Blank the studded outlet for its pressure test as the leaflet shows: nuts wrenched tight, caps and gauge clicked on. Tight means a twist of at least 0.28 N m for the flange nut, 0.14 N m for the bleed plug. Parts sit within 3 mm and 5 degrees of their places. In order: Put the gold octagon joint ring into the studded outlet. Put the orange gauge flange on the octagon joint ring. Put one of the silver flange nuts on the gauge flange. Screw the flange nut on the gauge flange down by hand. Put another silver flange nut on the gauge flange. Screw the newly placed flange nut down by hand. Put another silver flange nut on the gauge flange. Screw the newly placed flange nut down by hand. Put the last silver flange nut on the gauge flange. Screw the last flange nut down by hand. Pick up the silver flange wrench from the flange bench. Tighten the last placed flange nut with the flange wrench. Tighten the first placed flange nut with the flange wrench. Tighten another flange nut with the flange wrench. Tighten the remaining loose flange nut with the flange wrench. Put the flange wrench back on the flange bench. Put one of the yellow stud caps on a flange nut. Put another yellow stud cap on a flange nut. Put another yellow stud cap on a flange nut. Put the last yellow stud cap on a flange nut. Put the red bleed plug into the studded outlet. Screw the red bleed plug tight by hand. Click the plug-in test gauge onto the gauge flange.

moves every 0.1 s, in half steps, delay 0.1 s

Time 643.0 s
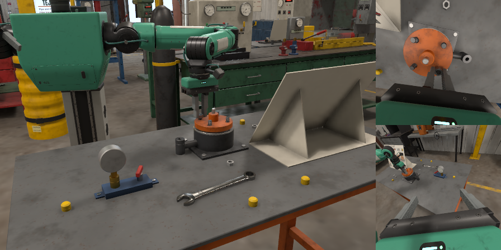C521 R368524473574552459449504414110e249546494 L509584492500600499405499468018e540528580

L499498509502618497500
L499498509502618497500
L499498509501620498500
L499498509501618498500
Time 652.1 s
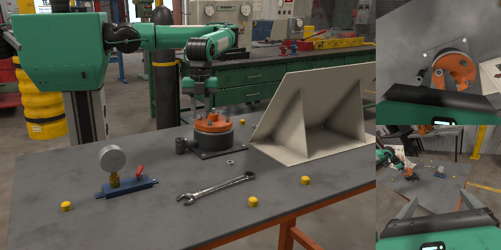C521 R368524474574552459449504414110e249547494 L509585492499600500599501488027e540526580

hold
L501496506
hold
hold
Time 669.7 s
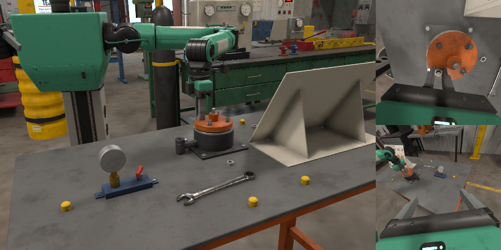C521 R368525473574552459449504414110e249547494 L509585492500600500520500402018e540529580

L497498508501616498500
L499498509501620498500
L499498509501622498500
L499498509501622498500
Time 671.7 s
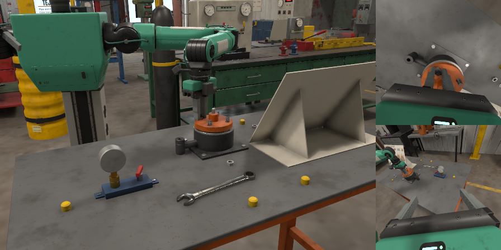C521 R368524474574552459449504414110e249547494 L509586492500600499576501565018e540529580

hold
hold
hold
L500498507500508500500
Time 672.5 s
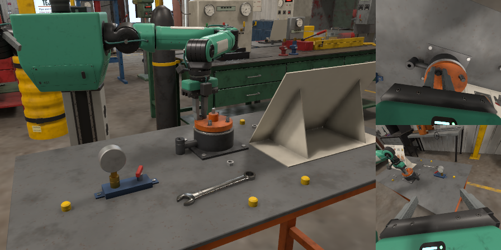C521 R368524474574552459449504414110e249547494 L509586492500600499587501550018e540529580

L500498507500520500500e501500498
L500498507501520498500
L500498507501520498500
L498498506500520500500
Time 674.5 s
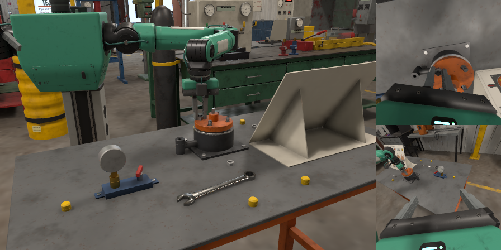C521 R368525473574552459449504414110e249547494 L509586492500600499600501509018e540529581

L498498506500508500500
L498498506500506500500
L500498507500508500500
L500498507501508498500
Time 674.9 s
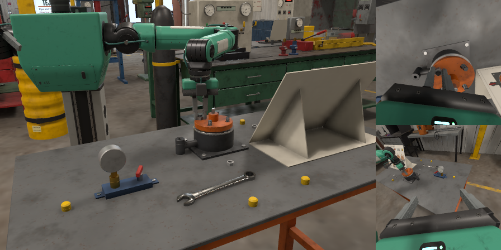C521 R368524473574552459449504414110e249547494 L509586492500600499600500505018e540528580

L498498506501508498500
L498498506500508500500
L500498507500508500500
L500498507500508500500
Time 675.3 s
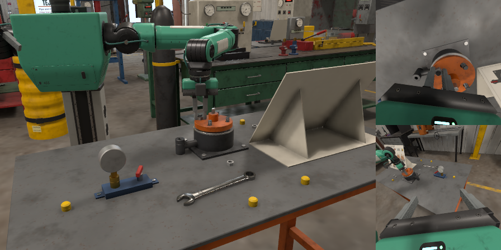C521 R368524474574552459449504414110e249547494 L509586492500600499600500500018e540528580

L498498506500508500500
L498498506500506500500
L498498506501508498500
L498498506501514498500
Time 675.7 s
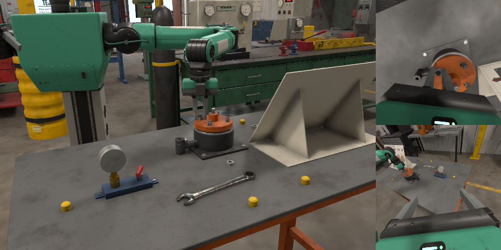C521 R368524474574552459449504414110e249547494 L509586492500600499600500496018e540529580

L500498507500518500500
L500498507500520500500
L500498507501518498500
L498498506501514498500
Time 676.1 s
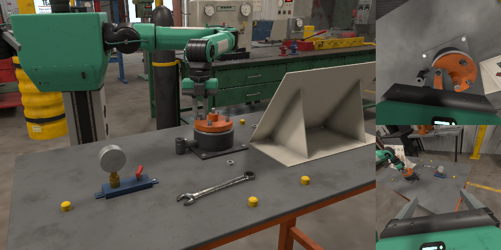C521 R368524473574552459449504414110e249547494 L509586492499600499599500484018e540530580

hold
L500498507500504500500
L500498507500504500500
hold
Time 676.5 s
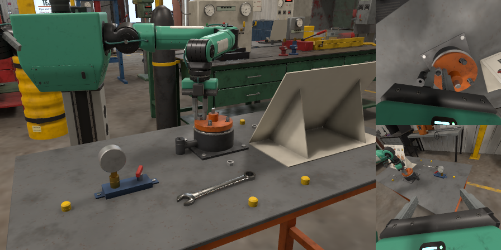C521 R368525473574552459449504414110e249547494 L509586492500600499598500479018e540528580

L498498506500504500500
hold
hold
hold
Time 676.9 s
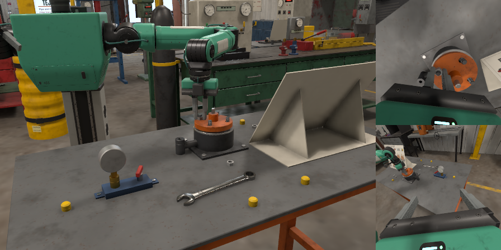C521 R368524474574552459449504414110e249547494 L509586492500600499597500478018e540528580

L498498506500502500510
L498498506500502500509
hold
hold
L499498504500480500500
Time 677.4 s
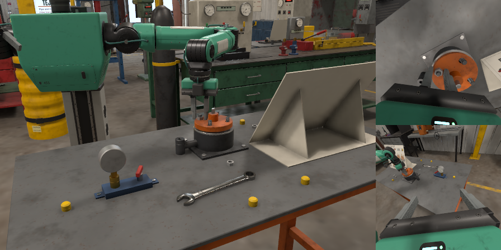C521 R368524474574552459449504414110e249547493 L509586492499600499597500477027e540529580

L499498504500446500500
L499496504500418500500e501486498
L498496506500400500500e501486498
L499498504499394502500
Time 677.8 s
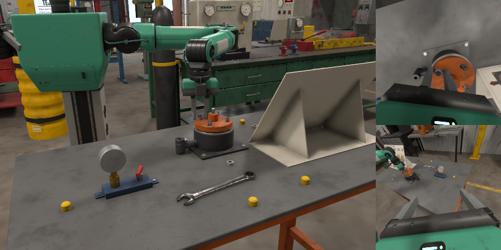C521 R368525474574552459449504414110e249547493 L509586492500600500599500512027e540528580

L499498504499392502500
L499498504499392502500e501488496
L499496504499392502500
L498498503499392502500
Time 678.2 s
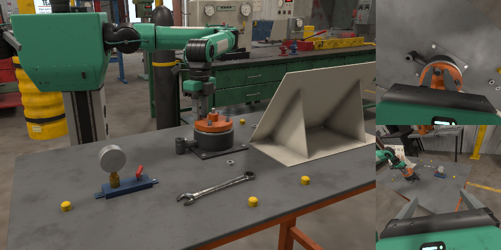C521 R368524474574552459449504414110e249547493 L509586492500600499561500579027e540528580

L498498503499390502500
L499496504500406500500
L499498504499434502500
L499498504500460500486
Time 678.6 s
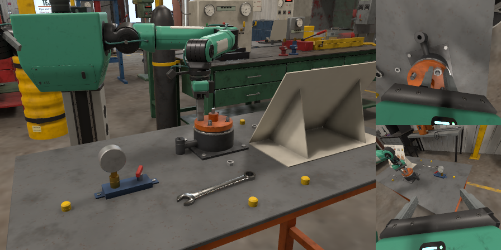C521 R368524474574552459449504414110e249547493 L509586492500600500489500599027e540528580

L499500504500482500500
L499496504
hold
hold
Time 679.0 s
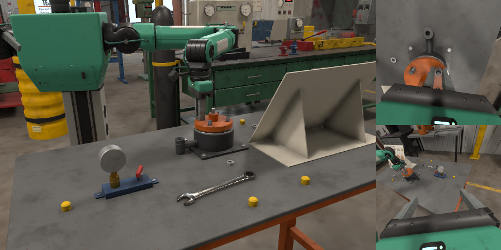C521 R368525473574552459449504414110e249547493 L509586492500600500471500596018e540528580

L498496506500504500500
Le500488500
Le497500501
Le501500503
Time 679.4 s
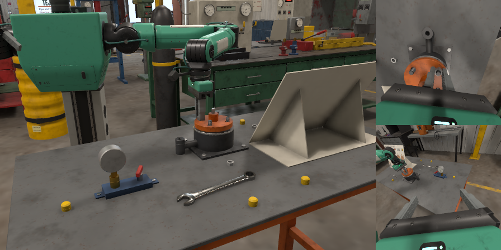C521 R368524474574552459449504414110e249547493 L509586492500600500472500596018e540527580

Le501496503
Le501496503
Le501496503
Le497498501
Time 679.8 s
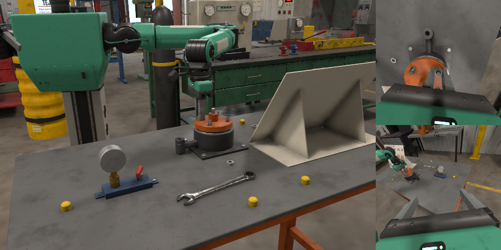C521 R368524473574552459449504414110e249547494 L509586492500600500472500596018e540527580

Le501496503
Le501496503
Le501498503
Le501496503
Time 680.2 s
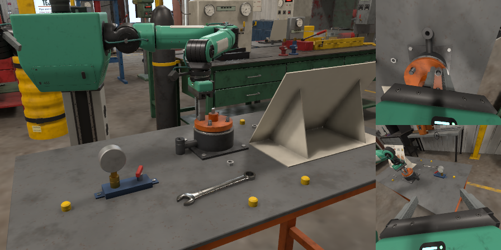C521 R368524473574552459449504414110e249547494 L509586492500600500472500596018e540527580

Le497496501
Le502496501
Le502496501
Le501498503
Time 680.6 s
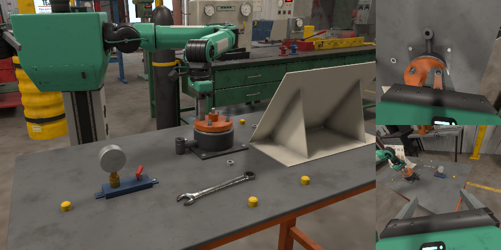C521 R368524473574552459449504414110e249547494 L509586492500600500472500596018e540527580

Le501496503
Le501496503
Le499500502
Le502496501
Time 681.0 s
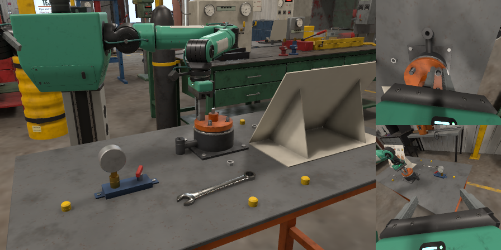C521 R368524473574552459449504414110e249547493 L509586492500600500472500596018e540527580

Le501494503
Le501496503
Le501498503
Le497498501
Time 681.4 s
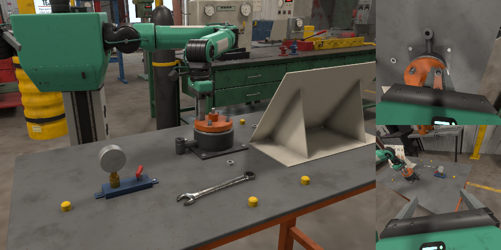C521 R368525473574552459449504414110e249547493 L509586492500600500472500596018e540527580

Le500496500
Le502496501
Le499498502
Le502496501
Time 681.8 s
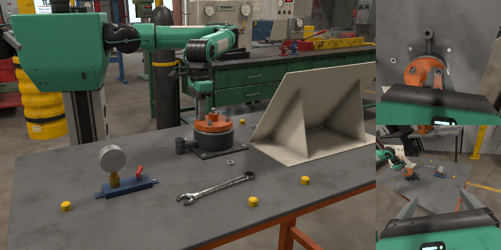C521 R368525474574552459449504414110e249547493 L509586492500600500472500596018e540527580

L497496508500504500500e500498500
L497496508500510500500e500498500
L497496508500516500500e500498500
L498496506500498500500e501496503
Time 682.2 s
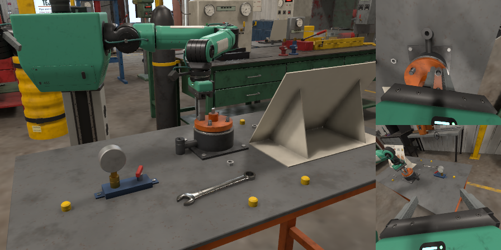C521 R368524473574552459449504414110e249546494 L509586492500600500474500597018e540527580

hold
hold
hold
hold
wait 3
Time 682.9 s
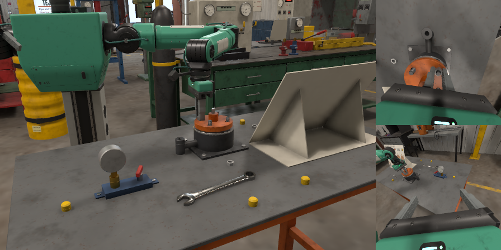C521 R368524473574552459449504414110e249547493 L509586492500600500473500596018e540527580

hold
L498496506500500500511
hold
Le499504502
L499480504e498526503
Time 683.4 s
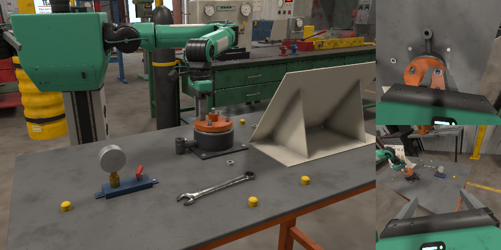C521 R368524474574552459449504414110e249547493 L509585492500600500473500596029e540525580

L499456504e500512500
L499444504e501486498
Re500504500 L498452506e500476500
L498468506e499480502
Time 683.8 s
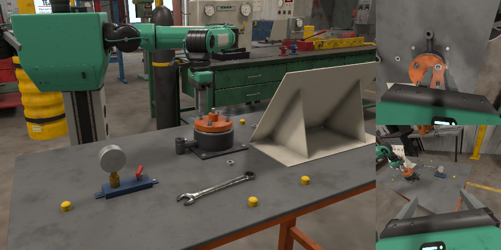C521 R368524474574552459449504414110e249547494 L509577492500600500473500596029e540528580

Le499488502
L501496506
hold
L499496504
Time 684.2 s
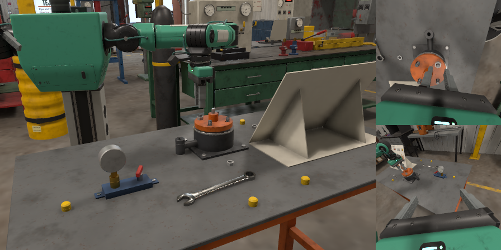C521 R368524474574552459449504414110e249547494 L509575492500600500473500596029e540525580

L502488501496488507500
L506476499493472514500
L514468497488452525500e488600511
L520450492483436532500e488568518
